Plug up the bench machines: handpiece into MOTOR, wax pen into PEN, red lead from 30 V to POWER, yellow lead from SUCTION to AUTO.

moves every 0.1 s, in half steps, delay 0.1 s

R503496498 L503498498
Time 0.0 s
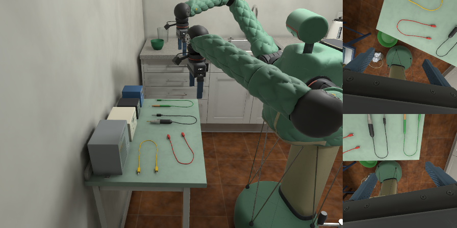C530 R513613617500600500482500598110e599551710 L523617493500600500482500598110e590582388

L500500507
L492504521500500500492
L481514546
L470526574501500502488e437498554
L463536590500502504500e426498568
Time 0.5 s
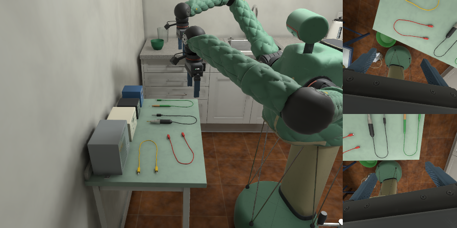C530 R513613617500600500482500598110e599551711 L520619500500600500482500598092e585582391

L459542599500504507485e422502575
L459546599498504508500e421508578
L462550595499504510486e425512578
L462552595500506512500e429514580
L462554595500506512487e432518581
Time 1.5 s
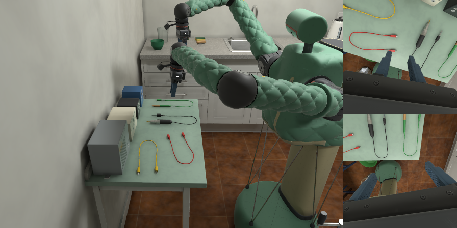C530 R513613617500600500482500598110e599551710 L498648550483599498491501600031e551585430

L464566587500508516500e452534587
L464566587500508516500
L466570586500508516500
L465574584500508516500
L465576582500508516500
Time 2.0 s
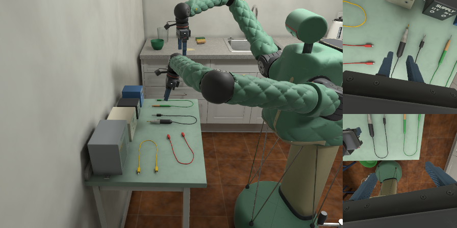C530 R513613617500600500482500598110e599551710 L488666573470595499498500600031e540592451

L468578578500508516500
L470582574502508515500
L474580565503506512500
L479576550502504511500
L486562532
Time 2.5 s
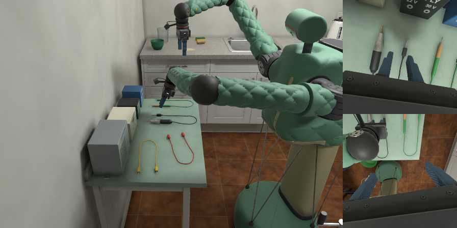C530 R513613617500600500482500598110e599550710 L480688593460591502504500600031e533604471

L494542513
L498520504501502502500
L502506499
hold
hold
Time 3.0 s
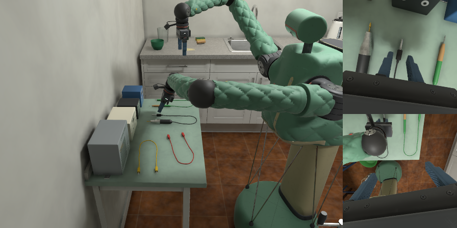C530 R513613617500600500482500598110e599550710 L478696596458591503506500600031e531611477

R502498499
hold
hold
L502494496
hold
L503494498
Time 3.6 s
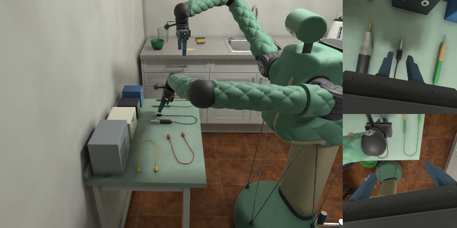C530 R513614617500600500482500598110e599550710 L478696596458591503506500600031e531611477

L503496498
hold
L502498499
L502508499
L499522498
L496532498
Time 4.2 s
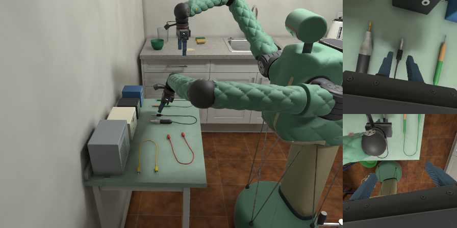C530 R513613617500600500482500598110e599550710 L478697596458591503506500600031e531611477

L495534499
L497526499
L500516500
hold
hold
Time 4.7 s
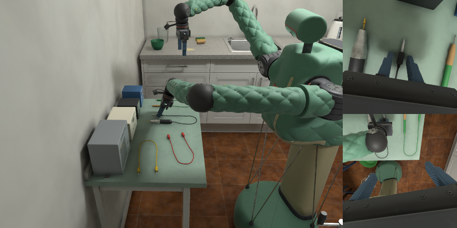C530 R513614617500600500482500598110e599550710 L477705596458591503506500600031e531616478

L502496499500500500469
hold
hold
hold
hold
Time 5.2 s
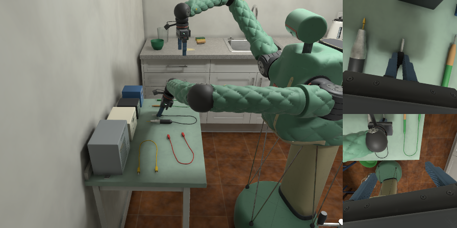C530 R513614617500600500482500598110e599550710 L477705596458591502506500600013e531616478

hold
L501482495
L501464486
L492446460500498500500
L487442433
L477450408e514472431
L471466394500498500500
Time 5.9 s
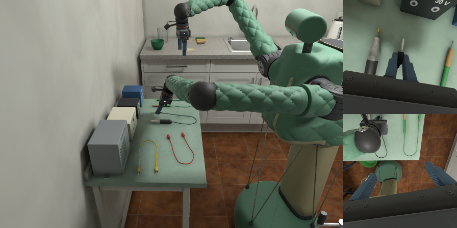C530 R513614617500600500482500598110e599550710 L475696589458591502505500600013e532610470

L463484392
L456494393
L455508410
L456516431499498503500
L464518459
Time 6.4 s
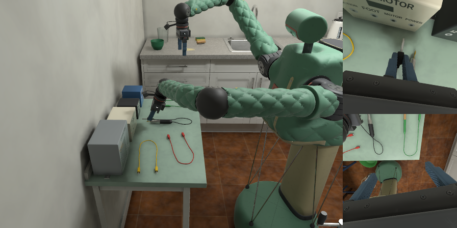C530 R513613617500600500482500598110e599551710 L465693562458591502504500600013e537608450

L473512479
L487506494500500500500
hold
hold
hold
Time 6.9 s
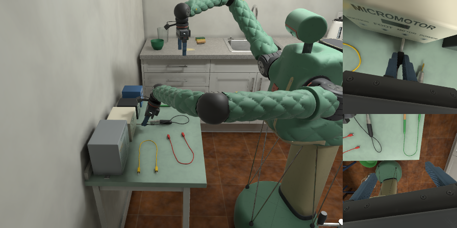C530 R513614617500600500482500598110e599551710 L458696557457590501503500600013e538610447

L503496498
hold
hold
L499496498
L493496500
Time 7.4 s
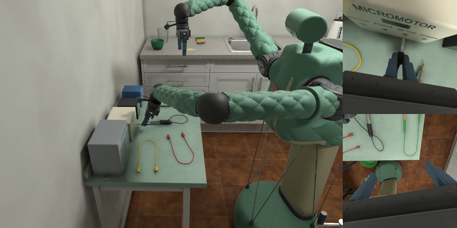C530 R513614617500600500482500598110e599551710 L459696557457590501503500600013e538610447

L488498500
L486498499
L481496500
L477496500
L476496498
